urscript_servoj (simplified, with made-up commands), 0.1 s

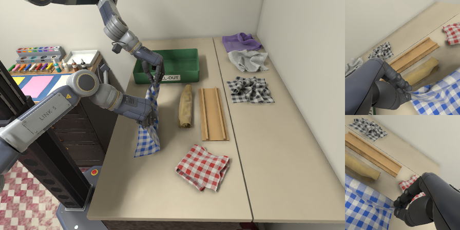R joints 60 49 -101 114 18 -67 59, 462 -114 142, 7 14 -99, 100 5 8, 0, tips 15 35 125, 23 48 125, 6 53 125, -10 43 57, -22 42 52. L joints 49 69 -108 111 25 -61 78, 476 101 151, 7 -14 -99, -99 7 -8, 0, tips 15 -36 126, 25 -48 125, 5 -49 125, -10 -43 56, -22 -42 51. Torso joints 783. Base. Camera 602 -599 641, -8 71 -70, 100 4 -7
right: servoj([1.0431, 0.8479, -1.7705, 1.9907, 0.3110, -1.1750, 1.0320])
right: rq_move(255)
right: set_thumb([0.015, 0.035, 0.125])
right: set_index([0.023, 0.048, 0.125])
right: set_middle([0.006, 0.053, 0.125])
right: set_ring([-0.010, 0.043, 0.057])
right: set_little([-0.022, 0.042, 0.052])
left: servoj([0.8615, 1.2002, -1.8793, 1.9460, 0.4408, -1.0562, 1.3647])
left: rq_move(255)
left: set_thumb([0.015, -0.036, 0.126])
left: set_index([0.025, -0.048, 0.125])
left: set_middle([0.005, -0.049, 0.125])
left: set_ring([-0.010, -0.043, 0.056])
left: set_little([-0.022, -0.042, 0.051])
set_torso([0.783])
set_base([0.000, 0.000, 0.0000])

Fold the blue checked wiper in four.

right: servoj([0.9910, 0.8896, -1.6810, 1.9876, 0.3824, -1.2039, 1.0172])
right: set_thumb([0.015, 0.047, 0.121])
right: set_index([0.022, 0.045, 0.124])
right: set_middle([0.006, 0.049, 0.123])
right: set_little([-0.021, 0.041, 0.051])
left: servoj([0.8342, 1.2495, -1.8164, 1.9480, 0.5129, -1.0861, 1.3487])
left: set_thumb([0.017, -0.059, 0.118])
left: set_index([0.021, -0.039, 0.122])
left: set_middle([0.005, -0.041, 0.120])
left: set_ring([-0.010, -0.044, 0.056])
left: set_little([-0.021, -0.041, 0.052])
set_base([0.000, 0.000, 0.0003])
